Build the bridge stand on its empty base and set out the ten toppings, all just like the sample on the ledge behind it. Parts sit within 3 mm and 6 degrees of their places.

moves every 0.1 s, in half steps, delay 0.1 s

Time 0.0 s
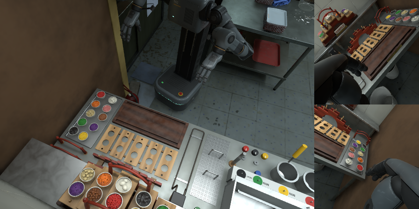C557 R469697499500600500438501422096t517487622i529606624m506607625r482607621e444682591 L573709435500600500563500578096t517513622i529394623m506393625r482393621e648718491

hold
B499500503
B496500513
B491500526
R504498500 L506498502 B486500540
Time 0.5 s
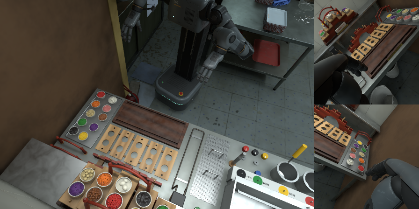C557 R471697498501600501439501420096t517487622i529606624m506607625r482607621e444682590 L576709436500600500561500579096t517513622i529394623m506393625r482393621e650718493

L508498503 B483499551
R506496500 B480499560
L502500500 B477499566
R500500500 L502500500 B475498571
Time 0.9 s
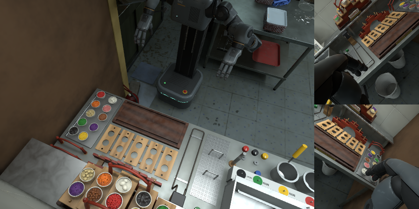C557 R492697490500600501453501412096t517487622i529606624m506607625r482607621e450682577 L606709445500600500548500588096t517513622i529394623m506393625r482393621e667718511

B474498576
B473498578
B473498575
B475498572
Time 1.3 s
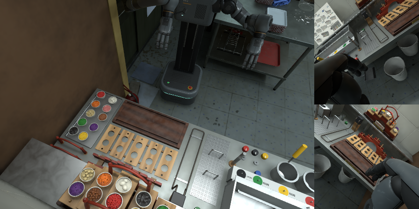C557 R524697484500600501474501403096t517487622i529606624m506607625r482607621e462682560 L645709466500600500526500596096t517513622i529394623m506393625r482393621e688718544

B477498567
B479498560
B482499550
L496500500 B485499539
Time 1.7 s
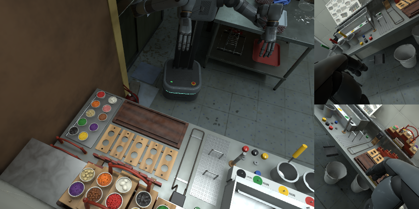C557 R551697485500600501494501400096t517487622i529606624m506607625r482607621e476682546 L673709492500600500507500600096t517513622i529394623m506393625r482393621e701718578

R496502500 B489499528
B494500517
R494500498 L496500496 B500500505
B508500500
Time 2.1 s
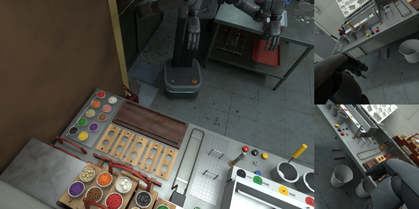C557 R560696487500600500501500400096t517487622i529606624m506607625r482607621e483682542 L681709503500600499499501600096t517513622i529394623m506393625r482393621e704718594

R498502496 B518500500
B529500501
B539500502
B547500502
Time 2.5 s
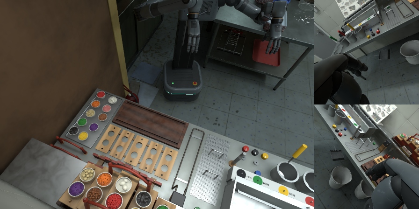C557 R560696475500600500501500400096t517487622i529606624m506607625r482607621e483682530 L681709491500600499500501600096t517513622i529394623m506393625r482393621e704718581

B555500502
B561500501
B564500501
B566500501
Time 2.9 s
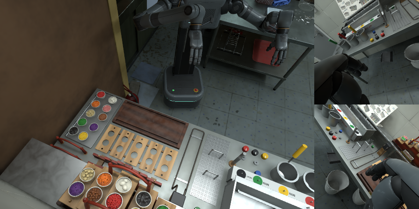C557 R560697453500600500501500400096t517487622i529606624m506607625r482607621e483682512 L681709469500600499499501600096t517513622i529394623m506393625r482393621e704718563

B567500500
B566500500
B562500500
B558500500
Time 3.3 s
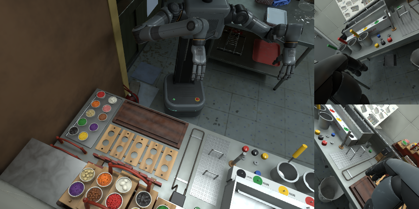C557 R561697420500600501501501400096t517487622i529606624m506607625r482607621e483682476 L682710436500600500499500600096t517513622i529394623m506393625r482393621e705718528

B551500500
B543500500
B534500500
B524500500
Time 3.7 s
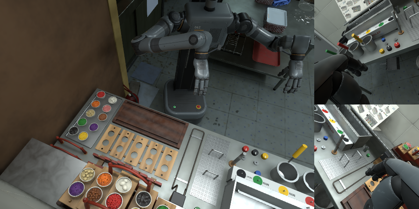C557 R561697402500600501501501400096t517487622i529606623m506607625r482607621e484682460 L682710418500600500499500600096t517513622i529394623m506393625r482393621e705718512

B513500500
B506500497
B508500487
B516499472
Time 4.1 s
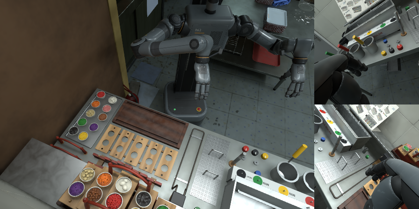C557 R561697398500600501501501400096t517487622i529606623m506607625r482607621e484682453 L682709413500600500500500600096t517513622i529394623m506393625r482393621e705718505

R495504494 L497502492 B526499457
L493504487 B534498446
B540498438
R498500500 B544497432
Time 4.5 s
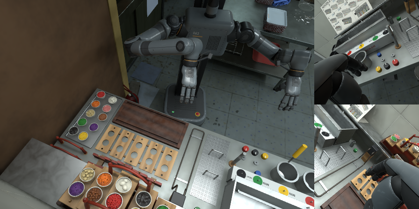C557 R541697390500600501487501401096t517487622i529606623m506607625r482607621e474682455 L663710388500600500513500599096t517513622i529394623m506393625r482393621e700718480

L498498502 B547497428
R498500502 B546497428
B544497432
L500498502 B541497438
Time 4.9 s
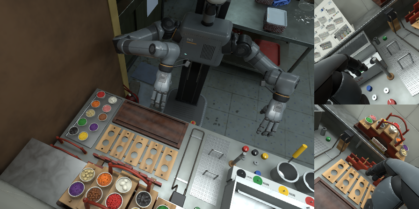C557 R509697382500600501466501406096t517487622i529606623m506607625r482607621e458682461 L628710354500600500535500594096t517513622i529394623m506393625r482393621e684717436

B534498448
B527499460
L506498504 B518499474
R506496502 B509499487
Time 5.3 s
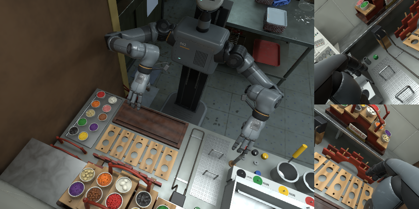C557 R486697381501600501452501412096t517487622i529606623m506607625r482607621e447682467 L599709335500600500548500588096t517513622i529394623m506393625r482393621e666717406

R506496500 L508498505
hold
R504498502
hold
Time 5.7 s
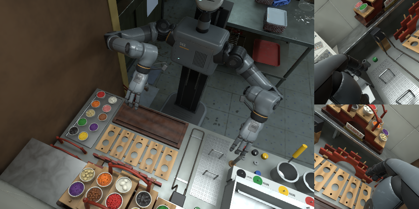C557 R486696381500600500451500413096t517487622i529606623m506607625r482607621e446682467 L599709335500600500549500587096t517513622i529394623m506393625r482393621e663718402

hold
hold
hold
hold
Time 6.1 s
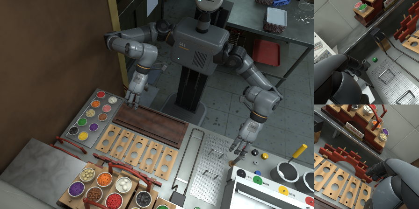C557 R485697381500600501451501413096t517487622i529606623m506607625r482607621e446682468 L598709334500600500549500587096t517513622i529394623m506393625r482393621e663718402

hold
B500500500
R500500500
R506500498498500496500
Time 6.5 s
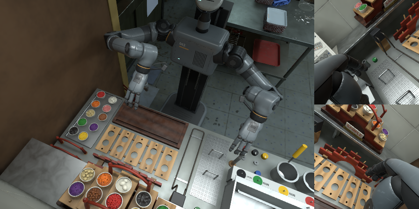C557 R485697381500600501451501413096t517487622i529606623m506607625r482607621e446682468 L598709334500600500549500587096t517513622i529394623m506393625r482393621e663718402

R512500497497502490500e500496502
R519500494495502482500e497492508
R525498492494504475500e497490510
R531498490493506467500e495488516
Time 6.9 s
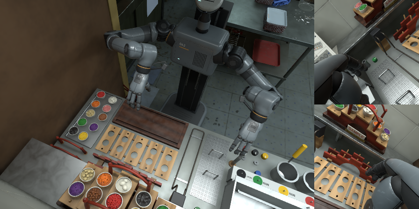C557 R489697380510599498450503413096t517487622i529606623m506607625r482607621e445682468 L598709334500600500549500587096t517513622i529394623m506393625r482393621e663718402

R537494489491508459500e495488518
R541486487492512451500e495488518
R543480487493516443500e494492520
R543466484493522433500e494484524
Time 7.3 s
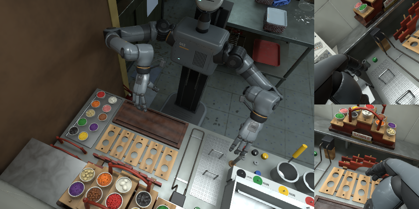C557 R498694377541591490446515417096t517487622i529606623m506607625r482607621e444679471 L598709334500600500549500587096t517513622i529394623m506393625r482393621e663718402

R538454481494528423500e494486528
R528438476495534415500e493484532
R510424471498540407500e495482532
R489406463500546398500e495480536
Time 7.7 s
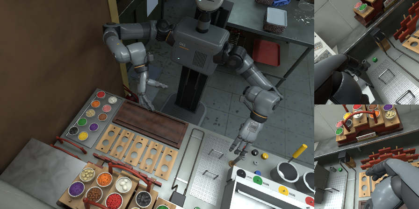C557 R507682372580554473446545429096t517487622i529606623m506607625r482607621e443676477 L598709334500600500549500587096t517513622i529394623m506393625r482393621e663718402

R461396459503552390500e497480536
R425390456504558384500e497482540
R387388457502562380500e499482540
R357392462502562374500e499484542
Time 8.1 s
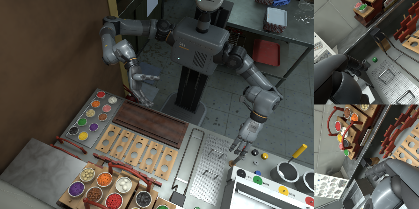C557 R496656361578484439475581447096t517487622i529606623m506607625r482607621e442671484 L598709334500600500549500587096t517513622i529394623m506393625r482393621e663718402

R346404473503558372500e501482534
R359418484503548372500e502482526
R378432490503538372500e505478514
R394450495504532374500
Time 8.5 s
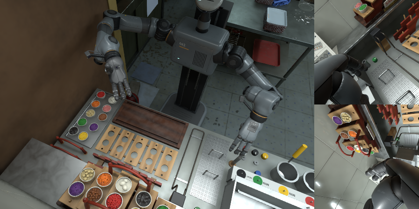C557 R462635355509442419536578448096t517487622i529606623m506607625r482607621e443667491 L598709334500600500549500587096t517513622i529394623m506393625r482393621e663718402

R398470500504528376500
R399490504502528378500
R403508506502528380500
R415522509502526384500
